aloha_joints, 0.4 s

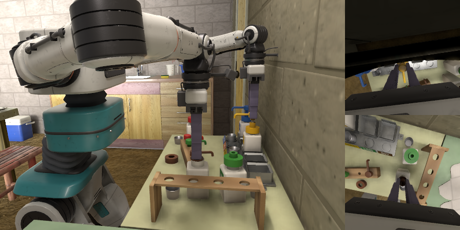R joints 100 45 -97 118 97 -87 72, 388 -166 119, 0 0 -100, 0 -100 0, 18. L joints 95 11 -85 56 -89 97 -140, 582 83 159, 1 0 -100, -9 -100 0, 26. Torso joints 327. Base. Camera 384 -769 359, -9 97 -23, 100 8 -3
[1.653, 0.193, -1.491, 0.974, -1.559, 1.686, -2.447, 0.20, 1.745, 0.781, -1.688, 2.054, 1.688, -1.521, 1.264, 0.14, 0.327, 0.000, 0.000, 0.000]

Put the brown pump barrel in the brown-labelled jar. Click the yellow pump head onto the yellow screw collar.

[1.617, 0.193, -1.506, 0.972, -1.570, 1.655, -2.452, 0.13, 1.745, 0.778, -1.688, 2.046, 1.690, -1.522, 1.259, 0.27, 0.326, 0.000, 0.000, 0.000]
